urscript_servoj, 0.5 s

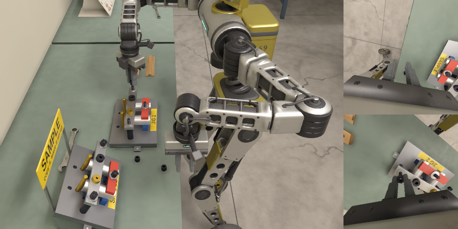R joints 87 24 -92 109 -94 88 -133, 374 -39 135, 1 -1 -100, -63 78 -1, 16. L joints 87 112 -86 127 92 -90 -81, 240 450 173, 0 0 -100, 100 -10 0, 26. Torso joints 439. Base. Camera 355 1099 924, -9 -76 -65, -99 12 0
servoj([1.5201, 0.4103, -1.6124, 1.9032, -1.6427, 1.5343, -2.3281]) # right
rq_move(218) # right
servoj([1.5196, 1.9601, -1.5017, 2.2210, 1.5979, -1.5737, -1.4084]) # left
rq_move(195) # left
set_torso([0.439])
set_base([0.000, 0.000, 0.0000])

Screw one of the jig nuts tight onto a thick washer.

servoj([1.5049, 0.4099, -1.6248, 1.9002, -1.6621, 1.5215, -2.3279]) # right
rq_move(255) # right
set_base([0.000, 0.000, 0.0001])
